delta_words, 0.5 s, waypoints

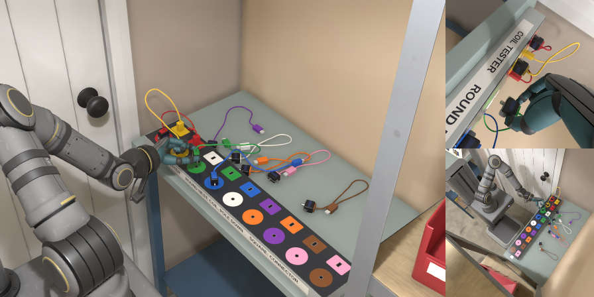R -57 898 1040, 95 28 15, -14 -4 99, 12, tips 13 23 104, 13 56 105, 6 38 52. Base. Camera 1838, 1 65 76, 100 -1 0

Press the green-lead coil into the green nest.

R down 16 tipnear 2 cw 1 close 12t500510497i501490497m500500500 B500500500
